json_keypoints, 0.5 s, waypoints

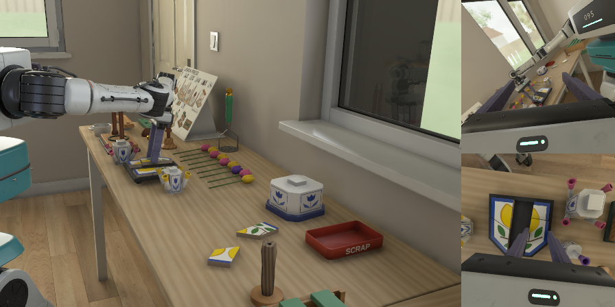R 593 -220 44, -13 16 -98, 79 61 0, 50. L 453 158 310, -13 -99 -7, -90 14 -40, 128. Base. Camera -767 -887 521, 92 26 -30, 28 -96 2
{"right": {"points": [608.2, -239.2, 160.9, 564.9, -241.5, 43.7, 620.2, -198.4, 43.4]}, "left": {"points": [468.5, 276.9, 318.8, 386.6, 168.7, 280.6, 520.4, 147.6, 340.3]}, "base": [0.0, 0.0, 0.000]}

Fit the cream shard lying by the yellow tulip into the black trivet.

{"right": {"points": [608.9, -238.2, 155.6, 559.7, -246.0, 38.3, 626.6, -192.6, 38.0]}, "left": {"points": [468.5, 277.0, 318.8, 386.6, 168.8, 280.6, 520.4, 147.7, 340.4]}, "base": [-0.2, 0.0, 0.000]}
